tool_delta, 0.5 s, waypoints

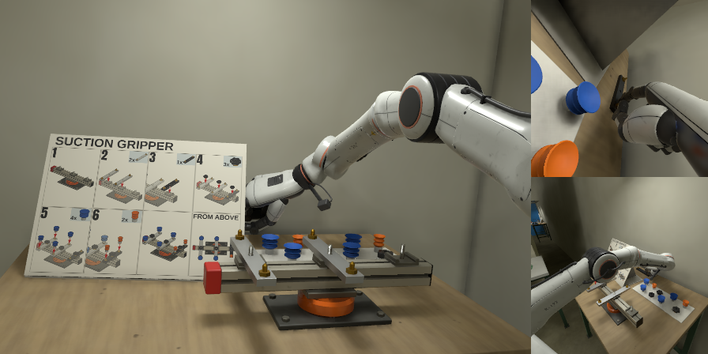R -2 339 1179, -14 88 46, -99 -13 -6, 0, tips 46 111 134, 40 156 172, 8 57 91, -14 54 83, -31 53 77. Base. Camera 363, 1 16 99, 100 -6 0

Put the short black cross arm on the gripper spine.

R495423489501501500500t500501500i500499500m500500500r500499500l500501501 B500500500
